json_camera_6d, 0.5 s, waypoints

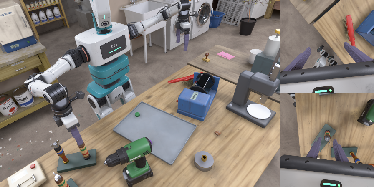R -277 196 827, 9 76 64, 61 46 -64, 44. L 290 -342 1316, 9 77 64, 20 61 -76, 128. Base. Camera 832, -9 -77 -64
{"right": {"position": [-0.277, 0.196, 0.827], "rotation": [0.784, -0.451, 0.428, 0.615, 0.462, -0.639], "gripper": 0.044}, "left": {"position": [0.290, -0.342, 1.316], "rotation": [0.975, -0.197, 0.103, 0.204, 0.611, -0.765], "gripper": 0.128}, "base": [0.000, 0.000, 0.000]}

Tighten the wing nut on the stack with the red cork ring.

{"right": {"position": [-0.275, 0.214, 0.842], "rotation": [0.557, -0.570, 0.604, 0.826, 0.303, -0.476], "gripper": 0.044}, "left": {"position": [0.291, -0.342, 1.316], "rotation": [0.975, -0.197, 0.103, 0.204, 0.611, -0.765], "gripper": 0.128}, "base": [0.000, 0.000, 0.000]}
